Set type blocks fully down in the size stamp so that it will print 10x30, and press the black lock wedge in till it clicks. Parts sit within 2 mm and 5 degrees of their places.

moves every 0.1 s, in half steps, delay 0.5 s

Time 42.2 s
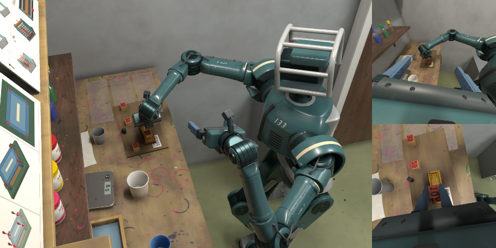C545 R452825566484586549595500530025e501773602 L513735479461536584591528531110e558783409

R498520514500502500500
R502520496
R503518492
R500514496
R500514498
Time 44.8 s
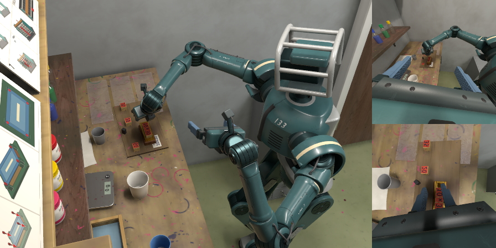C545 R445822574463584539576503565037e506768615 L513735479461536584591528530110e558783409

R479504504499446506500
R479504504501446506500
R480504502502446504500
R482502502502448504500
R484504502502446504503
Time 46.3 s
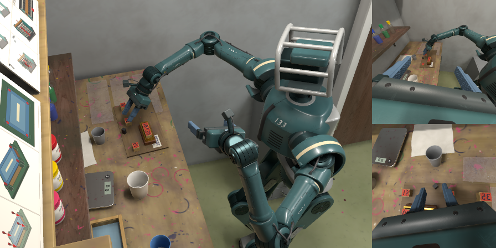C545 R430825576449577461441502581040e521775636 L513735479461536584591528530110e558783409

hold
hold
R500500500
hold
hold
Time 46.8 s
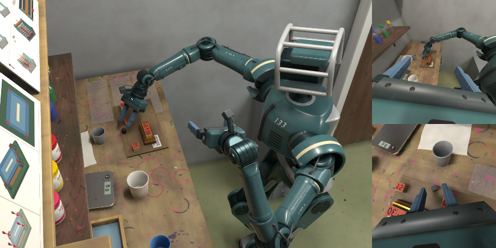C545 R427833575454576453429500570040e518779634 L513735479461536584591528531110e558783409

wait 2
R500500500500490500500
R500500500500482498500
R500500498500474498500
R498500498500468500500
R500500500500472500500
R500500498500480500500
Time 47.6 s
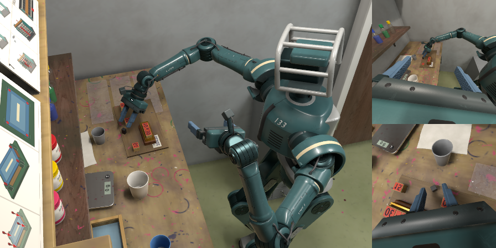C545 R427833575457576452425500567040e518779634 L513735479461536584591528531110e558783409

R500500500500488500500
R500500500500494500500
hold
R500500500
R500500500500500500500
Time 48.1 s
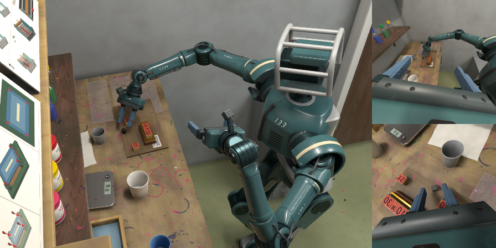C545 R427833574469576443413500549040e515782630 L513735479461536584591528531110e558783409

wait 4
R497512494500502500491
R495522487
R495526491500502500500
R498524498
R500520500
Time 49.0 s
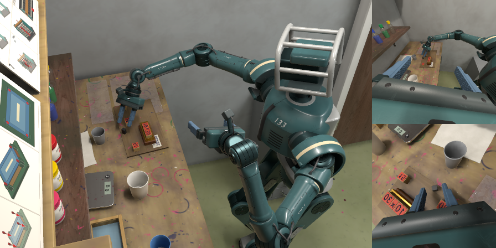C545 R427833574470576442411500546040e514782629 L513735479461536584591528531110e558783409

R500512500
hold
hold
R500500500
hold
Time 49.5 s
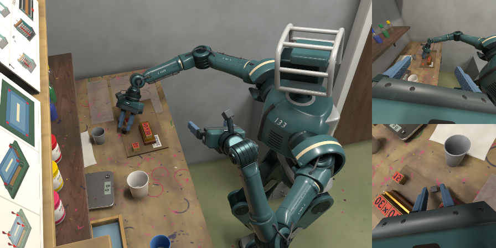C545 R426840573470576443412500547031e513785627 L513735479461536584591528531110e558783409

R500500500500500500477
hold
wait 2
R500498500
R500480500
R502458500
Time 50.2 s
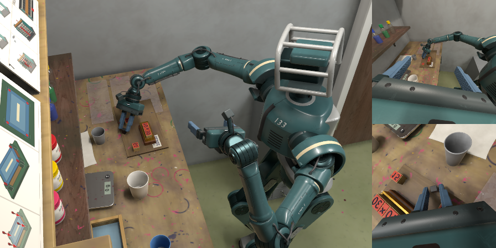C545 R426840573470576443412500547016e513785627 L513735479461536584591528531110e558783409

R506436501500494500500
R512424499500486500500
R528444501500470500500
R546474505500452500500
R554492506500444500500
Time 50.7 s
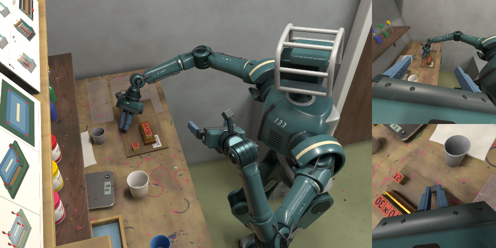C545 R426836573470576443412500547015e514783628 L513735479461536584591528531110e558783409

R556500507500444498500e495494491
R555500509500444498500e491498487
R549498508500448500500e491500487
R539502507500460500500
R528502505500472498500
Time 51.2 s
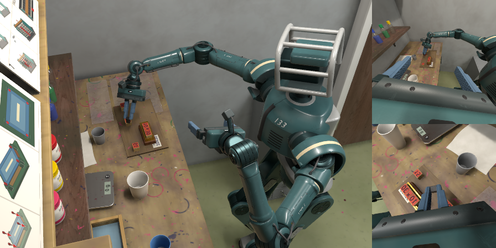C545 R436824574489576436401499516015e514780629 L513735479461536584591528530110e558783409

R516504502500484498500
R508506501500492500500
hold
hold
hold
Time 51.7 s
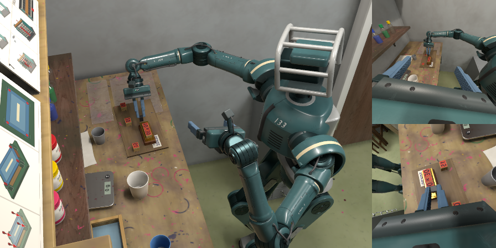C545 R448824576518576438404500472015e512780626 L513735479461536584591528531110e558783409

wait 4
R499510508502500500500
R500522514
R503526506
R502522498
R500516496
R500514498
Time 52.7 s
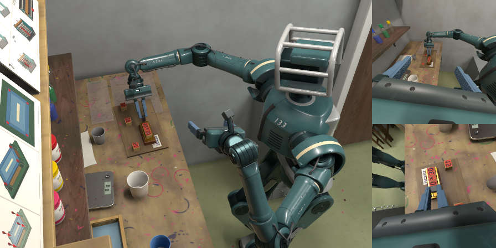C545 R449825577519577439404500470015e512780626 L513735479461536584591528531110e558783409

R500516500
R500518500
R500518500
R500516500
hold
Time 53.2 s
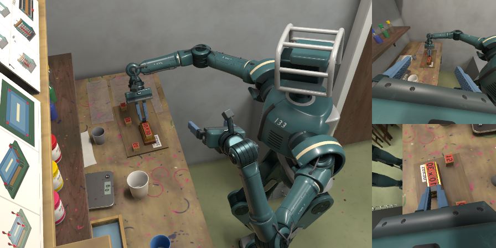C545 R449831577519577439404500470015e512782626 L513735479461536584591528531110e558783409

hold
hold
R500506498
R500502500
R500498500
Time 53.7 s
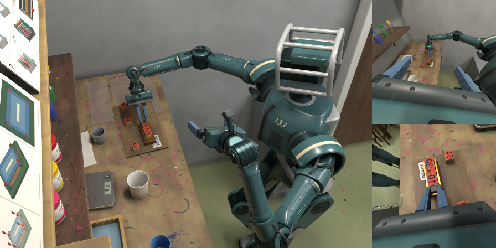C545 R449834577518576438404499471015e512784625 L513735479461536584591528530110e558783409

hold
R500498500502500500500
hold
R500498500
hold
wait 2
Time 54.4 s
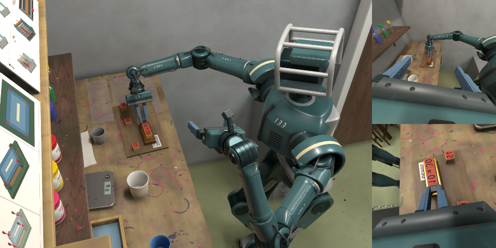C545 R449834577519577439404500470015e512784625 L513735479461536584591528531110e558783409

hold
hold
hold
R500496500
R500494500
R500494500
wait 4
R500498500
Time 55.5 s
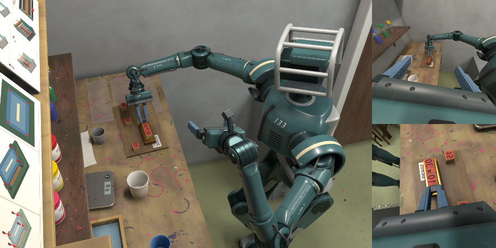C545 R449833577519577440404500470015e512783626 L513735479461536584591528531110e558783409

R500502500
hold
R502506500
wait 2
R500502500
hold
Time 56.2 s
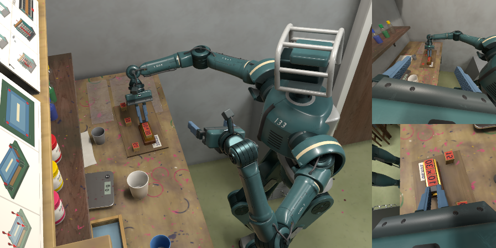C545 R449833577519577439404500470015e512783625 L513735479461536584591528531110e558783409

hold
R500502500500500500515
R500502500500500500509
hold
hold
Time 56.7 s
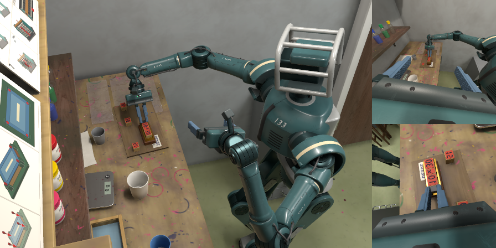C545 R449833577519577439404500470015e512784625 L513735479461536584591528531110e558783409

R500498500
R500484502
R500468504
R499450506
R501438508
R514430516
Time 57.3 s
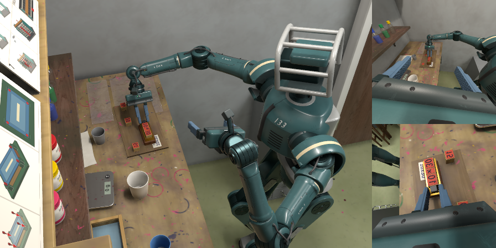C545 R449834577519577439404500470024e512784625 L513735479461536584591528531110e558783409

R529424524
R541424531
R545428531
R541434527
R535442524e527478525
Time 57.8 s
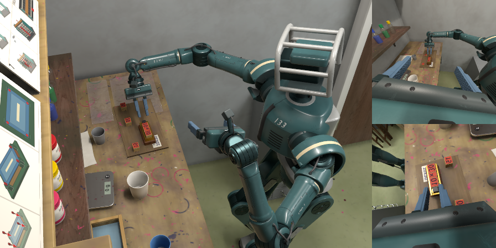C545 R449822579519577439404500470024e514778628 L513735479461536584591528531110e558783409

R526458519
R517472512
R509486505
hold
hold
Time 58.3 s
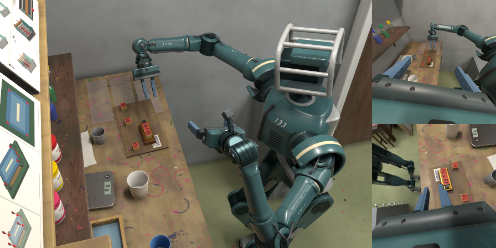C545 R461800588518577439404499470024e523772638 L513735479461536584591528531110e558783409

hold
R491514493500500500503
R480530486500500500507
R468548478
R461562473500500500505
R455570469
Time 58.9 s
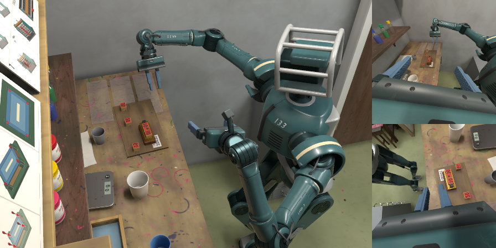C545 R464797589519577439405500470024e525771640 L513735479461536584591528531110e558783409

R455572469
R465570472
R477566477
R490556485
R497548492500500500503
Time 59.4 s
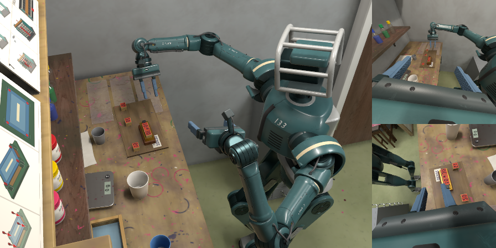C545 R455810583519577439405500470036e517775633 L513735479461536584591528531110e558783409

R500540496
R500530498
R500522500
R500514500
R500506500
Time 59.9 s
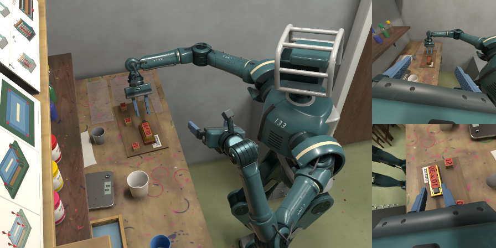C545 R449826578519577439405500470036e512782626 L513735479461536584591528531110e558783409

R500502500
hold
hold
hold
R500500502500500500469
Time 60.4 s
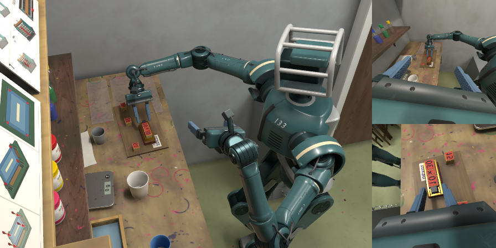C545 R449833577519577439405500470039e512784625 L513735479461536584591528531110e558783409

hold
hold
hold
hold
hold
hold
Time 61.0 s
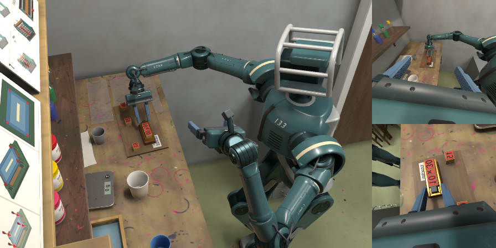C545 R449833577519577439405500470025e512784625 L513735479461536584591528531110e558783409

R500496500
R500492500
R500490500
R500492500
hold
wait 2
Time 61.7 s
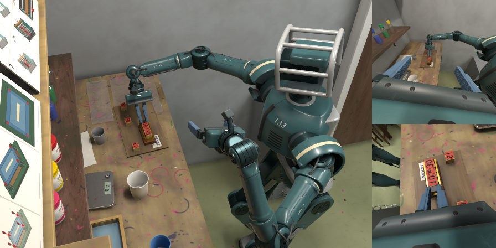C545 R449833577519577439405500470015e512784625 L513735479461536584591528531110e558783409

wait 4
R500492500
R500484500
R500484500e502486502
R500490500
R500502500
R500512500
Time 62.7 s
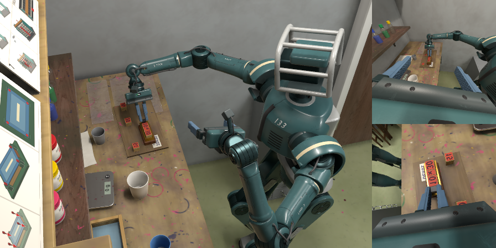C545 R449831577519577439405500470015e512783626 L513735479461536584591528531110e558783409

R500516500
R500516500
R500516500
R500518500
R500516500
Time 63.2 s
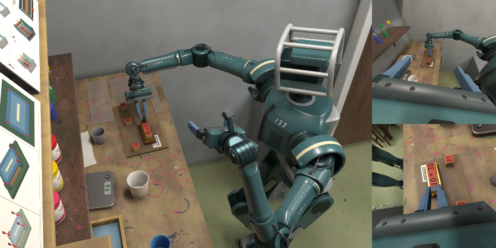C545 R449830577519577439405500470015e512782626 L513735479461536584591528531110e558783409

R500514500
hold
R502514500
hold
hold
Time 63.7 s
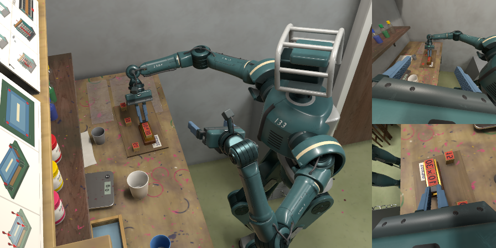C545 R449833577519577439405500470015e512783625 L513735479461536584591528531110e558783409

R500508500
R500502500
R500500500
R500498500
hold
hold
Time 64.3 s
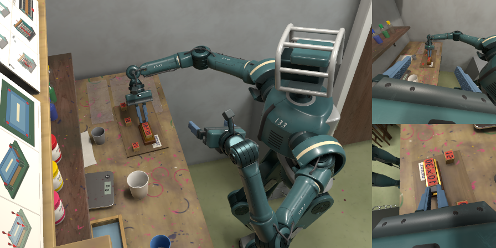C545 R449833577519577439405500470015e512784625 L513735479461536584591528531110e558783409

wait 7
R500498500500500500514
R500498502500500500509
R500486502
R500470504
R499452506
R503440508
R516430516
